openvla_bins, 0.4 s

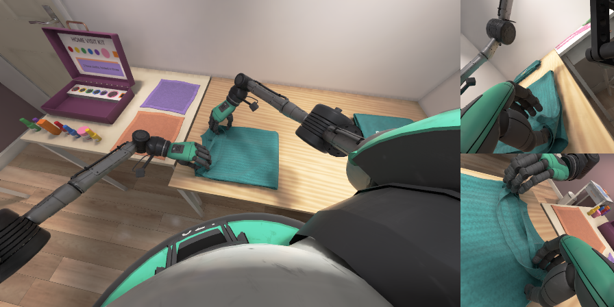R -35 -108 703, -2 53 85, -88 39 -26, 36, tips 15 21 124, 21 73 125, 4 72 125, -13 72 122, -27 75 109. L -107 50 588, 48 48 73, -87 18 46, 29, tips 15 -25 125, 21 -70 125, 4 -69 125, -12 -69 122, -27 -71 109. Base. Head -20 56. Camera 574, 2 -52 -85

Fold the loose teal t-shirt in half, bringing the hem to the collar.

127 129 128 128 128 128 67 128 130 128 128 125 128 128 123 128 128 123 128 128 124 128 130 128 129 128 128 128 43 128 123 128 128 131 128 128 133 128 128 133 128 127 133 128 128 128 128 128 128
